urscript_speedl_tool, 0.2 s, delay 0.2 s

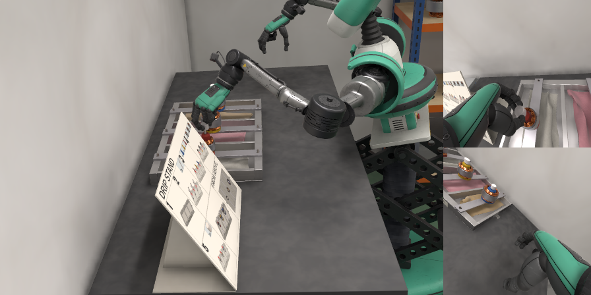R 168 658 2088, -1 100 0, -99 -1 -11, 74, tips 15 2 125, 24 91 126, 7 91 125, -10 40 66, -21 39 59. L -101 689 1481, -10 99 13, 82 1 57, 16, tips 16 -32 123, 24 -64 125, 6 -63 125, -11 -43 56, -22 -42 51. Base. Camera 845, -3 46 89, 100 7 0

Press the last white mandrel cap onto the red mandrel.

speedl(in_tool([0.000, 0.000, 0.000, 0.00, 0.00, 0.00]), a=5) # right
rq_move(57) # right
set_thumb([0.000, 0.000, 0.000]) # right
set_index([0.000, 0.000, 0.000]) # right
set_middle([0.000, 0.000, 0.000]) # right
set_ring([0.000, 0.000, 0.000]) # right
set_little([0.000, 0.000, 0.000]) # right
speedl(in_tool([0.003, 0.001, 0.003, 0.00, 0.00, 0.00]), a=5) # left
rq_move(253) # left
set_thumb([0.000, 0.000, 0.000]) # left
set_index([0.000, 0.000, 0.000]) # left
set_middle([0.000, 0.000, 0.000]) # left
set_ring([0.000, 0.000, 0.000]) # left
set_little([0.000, 0.000, 0.000]) # left
set_base([0.000, 0.000, 0.00])
